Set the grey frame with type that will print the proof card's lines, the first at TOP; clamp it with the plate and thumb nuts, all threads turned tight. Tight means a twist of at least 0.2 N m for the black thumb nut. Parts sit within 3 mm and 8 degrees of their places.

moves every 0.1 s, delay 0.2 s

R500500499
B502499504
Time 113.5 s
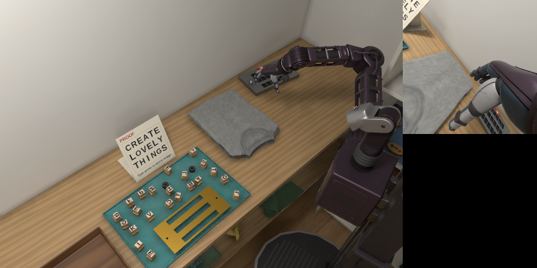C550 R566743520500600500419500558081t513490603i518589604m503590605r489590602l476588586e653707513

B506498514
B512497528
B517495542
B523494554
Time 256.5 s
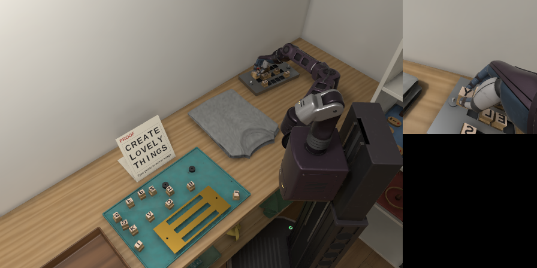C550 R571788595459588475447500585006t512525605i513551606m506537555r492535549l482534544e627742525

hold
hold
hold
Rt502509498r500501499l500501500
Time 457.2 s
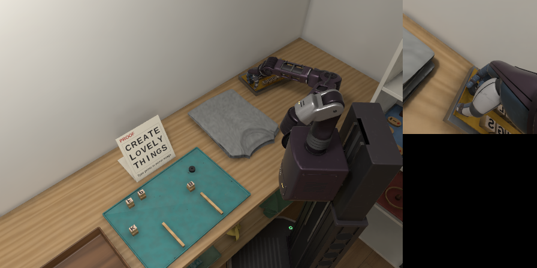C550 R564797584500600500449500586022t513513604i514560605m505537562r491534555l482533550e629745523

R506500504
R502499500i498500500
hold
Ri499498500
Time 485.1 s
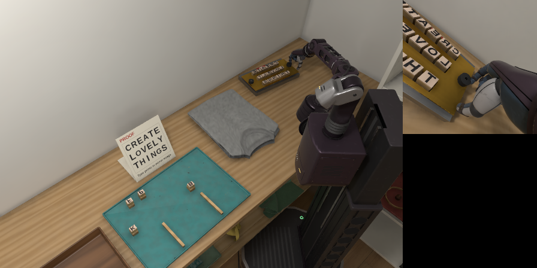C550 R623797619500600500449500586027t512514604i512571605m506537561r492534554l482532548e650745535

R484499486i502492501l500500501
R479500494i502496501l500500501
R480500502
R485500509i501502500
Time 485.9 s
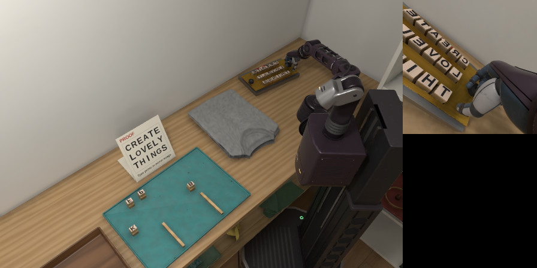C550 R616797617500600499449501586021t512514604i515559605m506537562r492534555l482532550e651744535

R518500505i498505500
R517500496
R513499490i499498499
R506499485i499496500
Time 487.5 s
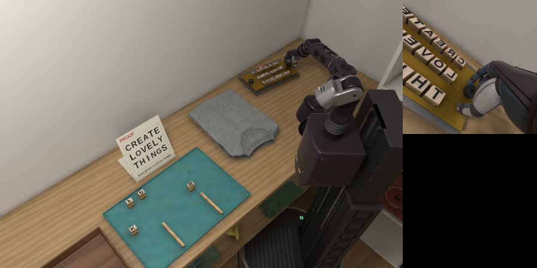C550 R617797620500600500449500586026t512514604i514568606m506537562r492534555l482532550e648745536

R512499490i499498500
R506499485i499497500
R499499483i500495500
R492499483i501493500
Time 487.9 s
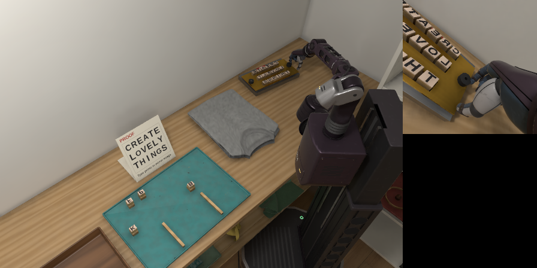C550 R623797619500600500449500586028t512514604i511572605m506537562r492534555l482532550e650746535

R485499486i502492500
R478499492i502493500
R478500501i502499500
R483501509i501502500
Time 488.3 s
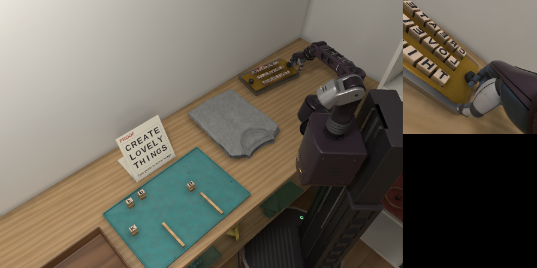C550 R621797613500600500450500586023t512514604i512562605m506537562r492534555l482532550e655744531

R490500514i501504500
R499499515i500507501
R505499515i499509501
R507500510i498509501
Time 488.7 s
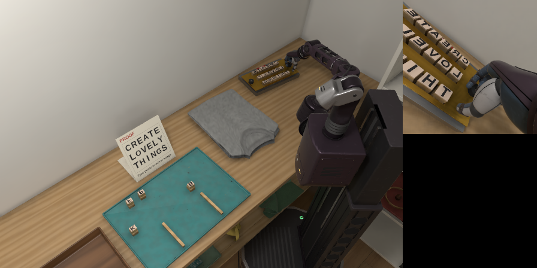C550 R616797616500600500449501586021t512514604i514558604m506537562r492534555l482532550e651744535

R505500504
Ri498501500
Ri499499500
Ri499498500
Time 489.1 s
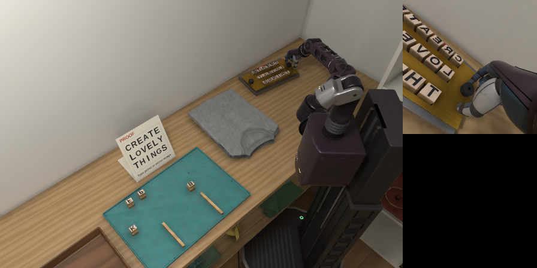C550 R618797620500600500449500586026t512514604i513569606m506537562r492534555l482532550e648745537

R502499500i500497500
R509499501i500497500
R513499498i500496499
R514500492
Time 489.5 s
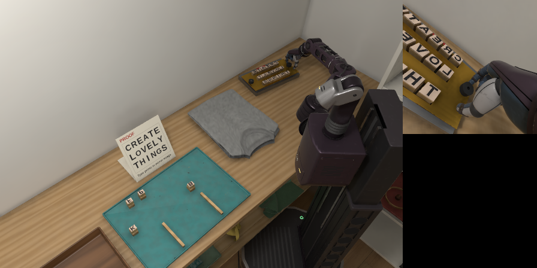C550 R618797620500600500449500586026t512514604i512568606m506537562r492534555l482532550e648745537

R510500486i500495499
R504499483i501494500
R496499483i502493500
R487499485
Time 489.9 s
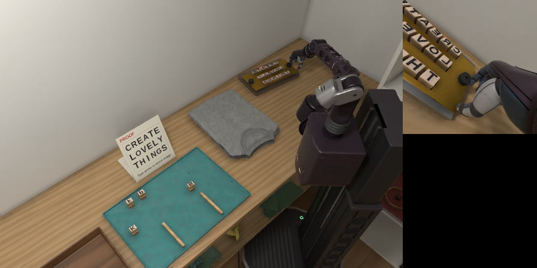C550 R623797619500600500449500586027t512514604i511569605m506537562r492534555l482532550e651746534

R482499490i502496500
R479500497i502500501
R483500505i501503501
R488500511i500505501
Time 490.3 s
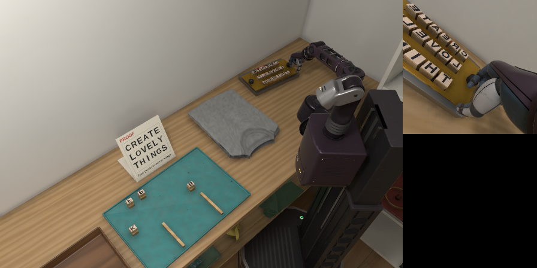C550 R620797613500600500449500586022t512514604i513560605m506537562r492534555l482532550e654744531

R495500514i500505500
R502500515i499507500
R510500513i498508500
R517500509i498506500
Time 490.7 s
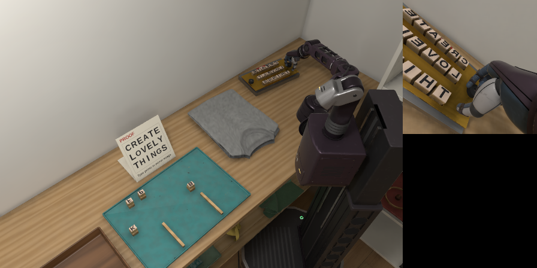C550 R615797617500600499449501586022t512514604i515561605m506537562r492534555l482532550e650745535

R518499500i498502500
R515498492i498499500
R509499486i499497500
R503499483
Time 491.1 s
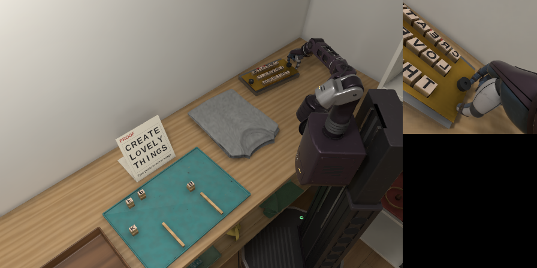C550 R621797620500600500449500586027t512514604i512570605m506537562r492534555l482532550e648746537

R496500483i501494500
R488499485i502493500
R480499489i502493500
R477500497i502498500
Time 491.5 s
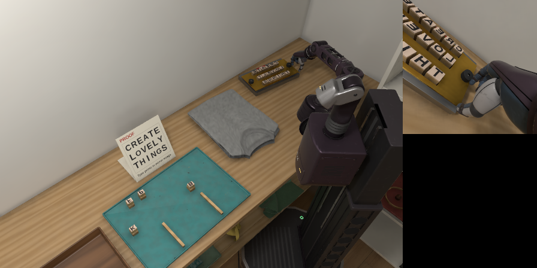C550 R624797615501600500450500587026t512514604i511568605m506537562r492534555l482532550e654745532

R481501505i501502501
R488500512i501504501
R496499515i500506501
R503499516i499508501
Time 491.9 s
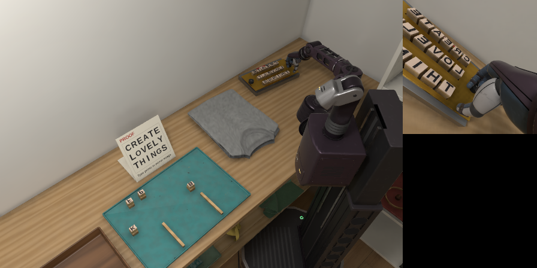C550 R616797615500600500449500586021t512514604i514559605m506537562r492534555l482532550e653744533

R510500513i498508500
R516500508501501500500i498506500
R517500500i498502500
R516499493i498499500
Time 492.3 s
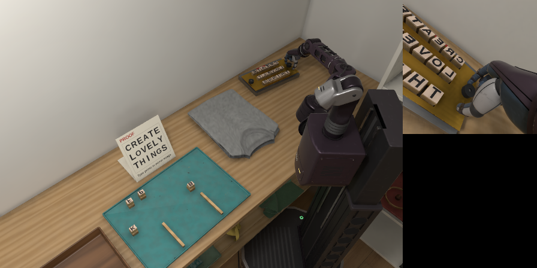C550 R618797620500600500449500586026t512514604i514569606m506537562r492534555l482532550e648745537

R510499487i499497500
R503499483i500495499
R495499483
R488499485i502493500
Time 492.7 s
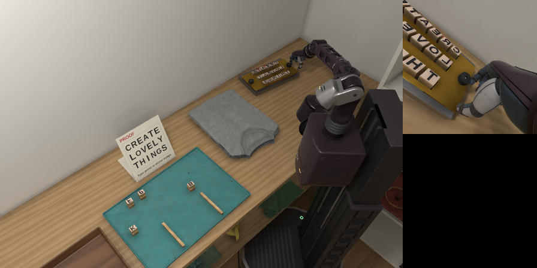C550 R623797618500600501449500586028t512514604i511571606m506537562r492534555l482532550e651746534

R481499490i502494500
R478500497
R481500505i501502500
R487500512i501505501
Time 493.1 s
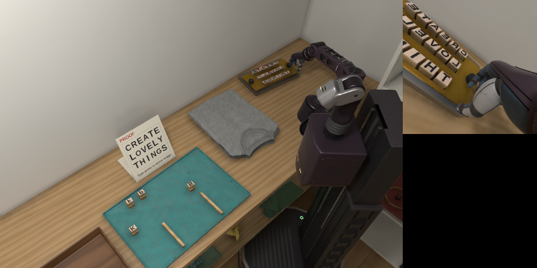C550 R621797613500600501450500587023t512514604i512561605m506537562r492534555l482532550e655745531

R495499515i500507501
R502500516i499509501
R506500513i498509501
Ri498506500
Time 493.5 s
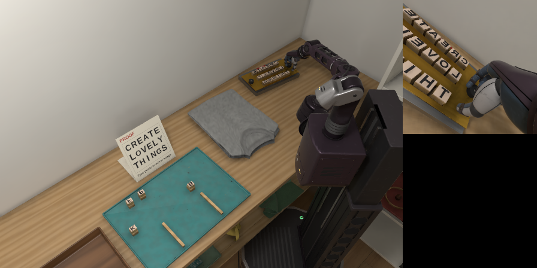C550 R615797617500600500449500586022t512514604i515561605m506537562r492534555l482532550e650745535

hold
Ri499498500
Ri500497500
R500499499i500496500
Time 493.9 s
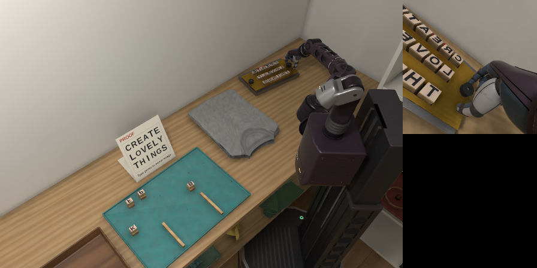C550 R618797620500600500449500586026t512514604i513569605m506537562r492534555l482532550e648746537

R506499500
R512499500i500496500
R515500495
R514500489i500495499
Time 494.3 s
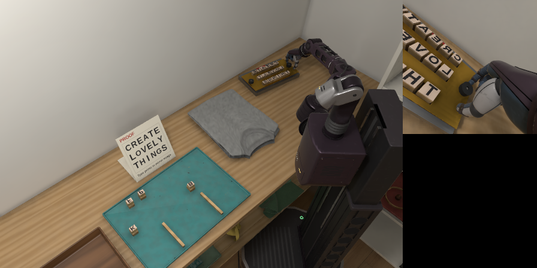C550 R619797621500600500449500586026t512514604i513568606m506537562r492534555l482532550e648746537

R508500484i500493499
R500499482i501492499
R491499483i502492500
R484500486
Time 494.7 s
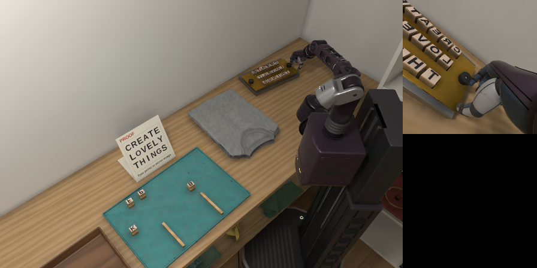C550 R624797617500600501450499586026t512514604i511567605m506537562r492534555l482532550e651746534

R481500494
R483500500i501502500
R488500502i500504500
Ri500505500
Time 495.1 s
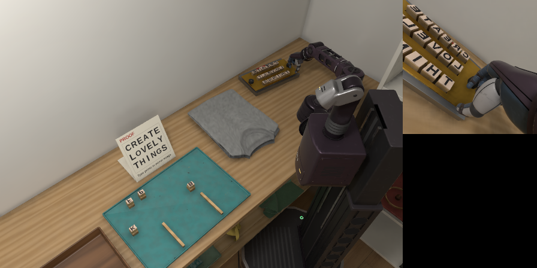C550 R619797613500600501450500586021t512514604i513559605m506537562r492534555l482532550e654745531

Ri499505501
Ri499505501
hold
R499499501i499503500
R499499503i499503500
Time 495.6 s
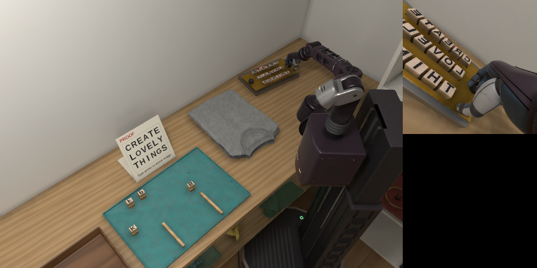C550 R616797614500600500449500586024t512514604i513564605m506537562r492534555l482532550e653745533

R498499505500499500500
R498500506i499505500
R499500507
R500500507i498506500
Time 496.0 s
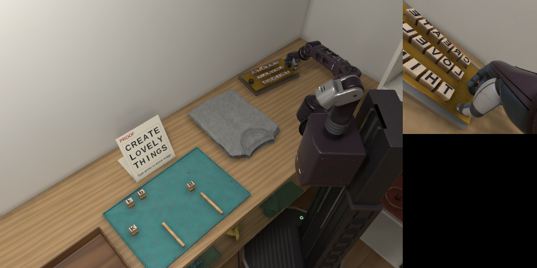C550 R616797615500600500448500586023t512514604i513563605m506537562r492534555l482532550e652745534

R502499506
R503499506
R504500506
R505500506
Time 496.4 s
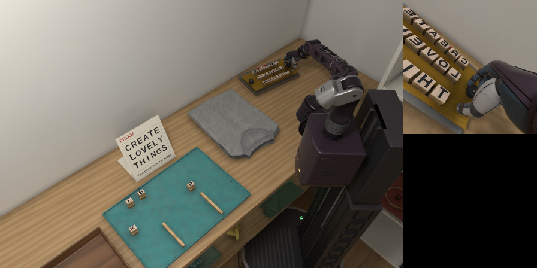C550 R616797618500600500448500585025t512514604i513566606m506537562r492534555l482532550e650746535

R506500504
R505499502i499498500
R505499501
R505499500i500496500
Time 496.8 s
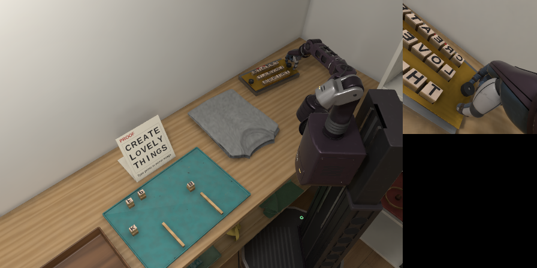C550 R618798620500600500448500586027t512514604i512570605m506537562r492534555l482532550e648746537

R505499500i501495500
R506499499i501495499
R505499497i501495499
R505499496i501495499
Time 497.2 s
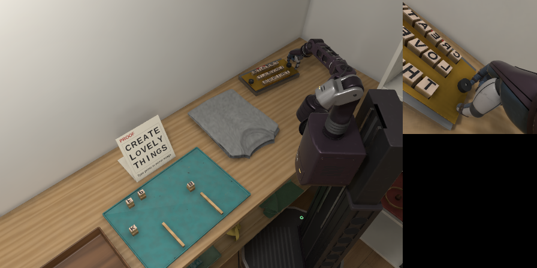C550 R620798621500600500448500586026t512514604i511568605m506537562r492534555l482532550e648746537

R505499494i501494500
R505499493i501493500
R503499492i501494500
R501499493
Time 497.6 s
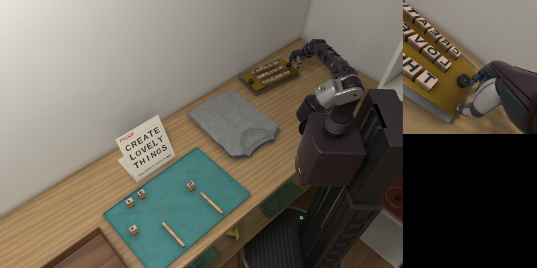C550 R623798620500600500449500586025t512514604i512566605m506537562r492534555l482532550e649747536

R500499492i502495500
R501499491
R500499491
R498500493
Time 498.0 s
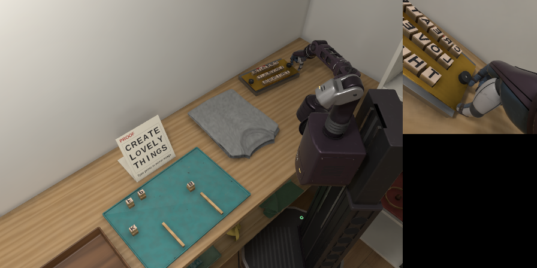C550 R624798617500600500449500586024t512514604i512564605m506537562r492534555l482532550e652746534

R496500494i500502500
R496500493i499503500
R495499493i499504500
R494500494i499504501
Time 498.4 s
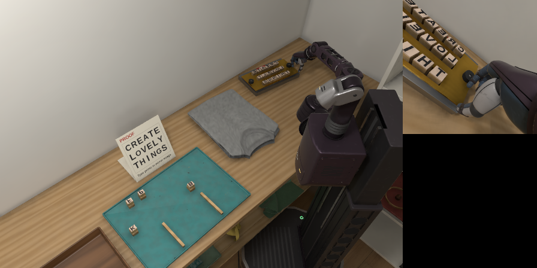C550 R623798615500600500449500586022t512514604i513561605m506537562r492534555l482532550e654746532

R494500496i500504501
R493500496
R492499497i501504500
R491499499e497496504
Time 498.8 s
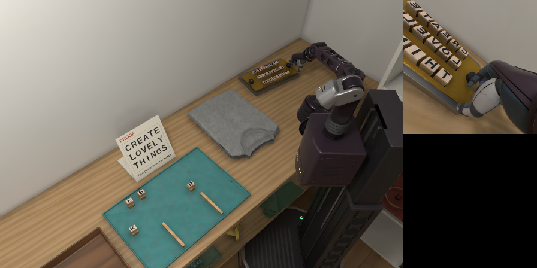C550 R622798613500600500449500586023t512514604i512563605m506537562r492534555l482532550e655746531

R491499500i500505500
R493500500i500505500
R494500501
R494500503
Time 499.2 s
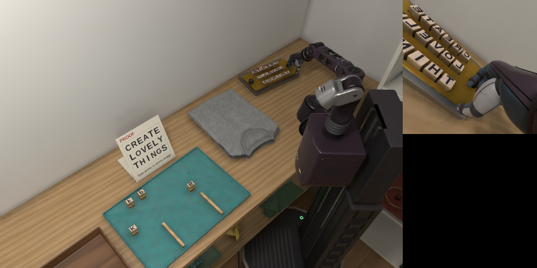C550 R619797613500600500448500586023t512514604i513563605m506537562r492534555l482532550e655744531

R494500505i499506500
R494500506i499508500
R495500507i498510501
R497500506i498508500
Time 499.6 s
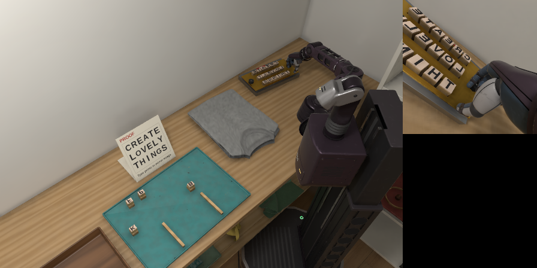C550 R617797614500600500448500586022t512514604i514561605m506537562r492534555l482532550e653744532

R498499506i498509500
R500500498i498510500
Ri497511500
Ri497511500
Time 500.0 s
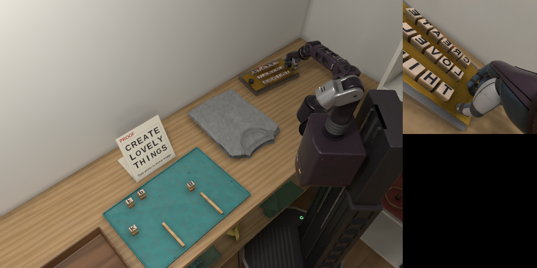C550 R616798616500600500448500585022t512514604i514561605m506537562r492534555l482532550e651745534

hold
Ri498506500
R500499500i498505500
R498499499i498504500
R495500497
R493500501i499502500
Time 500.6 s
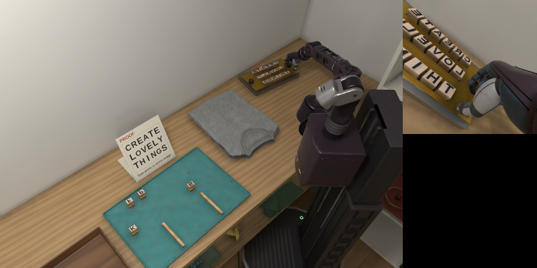C550 R616798615500600500448500585026t512514604i512568606m506537562r492534555l482532550e652744533

R493499509i500499500
R497499518i501495500
R503499524i501495500
R506499520i501496500
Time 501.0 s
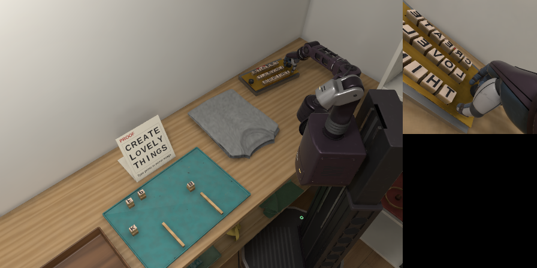C550 R614798616500600500448500586027t512514604i511571606m506537562r492534555l482532550e651744535

R504499510
hold
hold
hold
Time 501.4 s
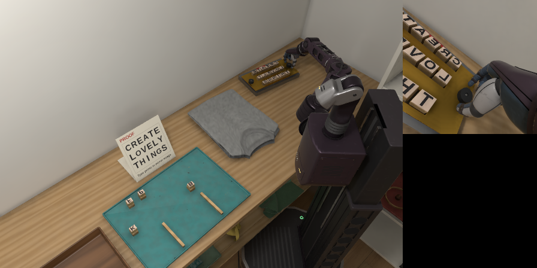C550 R616798623500600500448500586025t512514604i512565606m506537562r492534555l482532550e644746539

Rt500504500i500494500
R498500498
Rt500504500i500494500
Rt500504500i500493500
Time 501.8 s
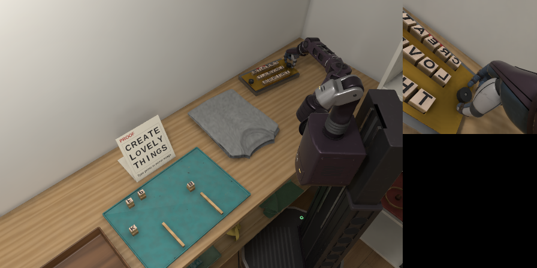C550 R616798623500600500448500586022t512515604i512562606m506537562r492534555l482532550e644746539

Rt500504500i500493500
Rt500504500i501493499
Rt500499500i501493500
Rt501508498i502490497
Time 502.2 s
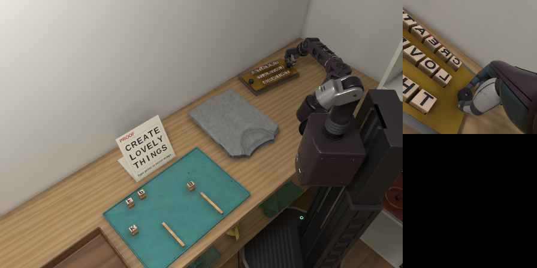C550 R616798623500600500448500586014t512519604i512555606m506537562r492534555l482532550e644746539

R500500498500505500500t502523492i504477490m500500498r500500498l500501499
R500500498500512500500t504537484i507466480m500500497l501500498
R500499498500518500500t505538481i507464477r500500497
R499499498500520500500t506538482i506463477m500500497l501500498
R500499499500521500500t508538481r500500498l501500498
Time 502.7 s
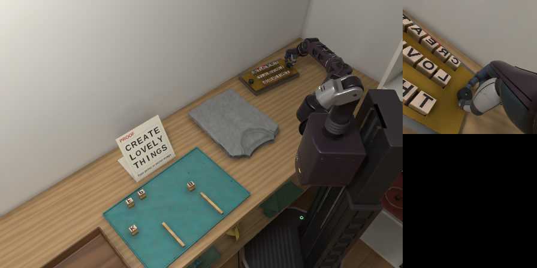C550 R616798623500600500454500589011t512521604i515552605m506537560r492534554l482533549e645745539

R500499499500521500500m500500497r500500498l500500498
R501499499500522500500t512537481r500500498l500500498
R501499499500521499500
R502499499500521499500t516537481m500500498r500500498l500500498
